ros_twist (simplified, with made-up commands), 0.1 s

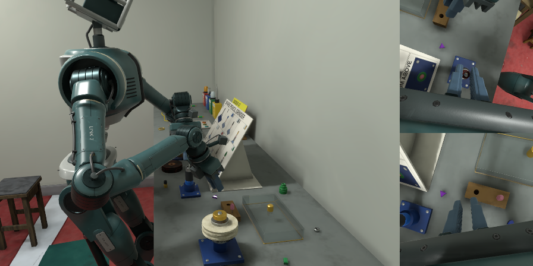R 398 -222 884, 40 25 -88, 53 -85 1, 17. L 315 -92 939, 8 -47 -88, -99 -17 1, 14. Base. Camera 294 -1113 1320, 6 96 -28, 100 -7 -3

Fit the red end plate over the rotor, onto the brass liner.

right_twist: {linear: {x: 0.000, y: 0.000, z: 0.000}, angular: {x: 0.00, y: 0.00, z: 0.00}}
right_gripper: {position: 0.017}
left_twist: {linear: {x: -0.004, y: -0.002, z: -0.064}, angular: {x: 0.00, y: 0.00, z: 0.00}}
left_gripper: {position: 0.000}
cmd_vel: {linear: {x: 0.000, y: 0.000}, angular: {z: 0.00}}
